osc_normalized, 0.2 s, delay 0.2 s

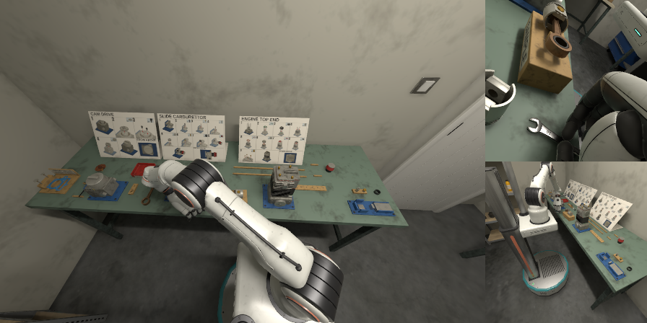R 375 425 800, -2 -5 -100, -35 -94 6, 0, tips 24 52 155, 26 76 157, 9 63 94, -15 59 84, -31 58 76. Base. Head 3 49. Camera 18 163 1632, 65 3 -76, 5 -100 0

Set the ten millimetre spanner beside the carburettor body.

[-0.003, 0.000, 0.002, -0.001, -0.001, -0.004, 0.99, 0.000, 0.000, 0.000, 0.000, 0.000, 0.000, 0.000, 0.000, 0.000, 0.000, 0.000, 0.000, 0.000, 0.000, 0.000, 0.000, 0.000, 0.000, 0.000, 0.000]
